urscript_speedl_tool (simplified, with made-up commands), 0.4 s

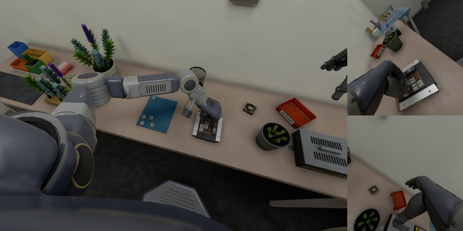R 442 304 299, 0 100 0, 30 0 95, 96, tips 15 -12 123, 21 106 124, 4 106 125, -13 107 122, -28 104 102. L 148 574 311, 0 100 0, -96 0 28, 3, tips 15 -33 125, 16 -59 126, 6 -44 70, -10 -40 62, -21 -40 56. Base. Head 17 59. Camera 1468, 0 86 52, 100 0 0

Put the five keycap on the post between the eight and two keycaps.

right: speedl(in_tool([0.000, 0.000, 0.000, 0.00, 0.00, 0.00]), a=5)
right: rq_move(0)
right: set_thumb([0.000, 0.000, 0.000])
right: set_index([0.000, 0.000, 0.000])
right: set_middle([0.000, 0.000, 0.000])
right: set_ring([0.000, 0.000, 0.000])
right: set_little([0.000, 0.000, 0.000])
left: speedl(in_tool([-0.002, 0.000, 0.001, 0.00, 0.00, 0.00]), a=5)
left: rq_move(239)
left: set_thumb([-0.001, 0.022, 0.004])
left: set_index([-0.003, -0.023, 0.005])
left: set_middle([0.000, 0.000, 0.000])
left: set_ring([0.000, 0.000, 0.000])
left: set_little([0.000, 0.000, 0.000])
set_base([0.000, 0.000, 0.000])
set_head([0.00, 0.00])
